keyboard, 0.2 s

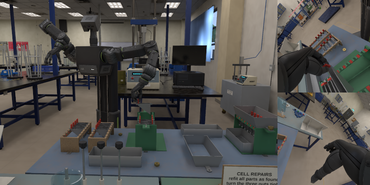R -583 65 1533, 0 100 0, -54 0 -84, 81, tips 13 -10 103, 18 89 104, 3 90 105, -11 90 102, -24 88 86. L -3 284 1355, 16 99 -1, 99 -16 -3, 1, tips 13 -32 104, 20 -46 105, 4 -45 105, -8 -35 47, -19 -35 43. Base. Camera 562, 0 17 99, 100 -1 0

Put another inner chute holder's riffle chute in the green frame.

R> s1 L> d2 f5 x1
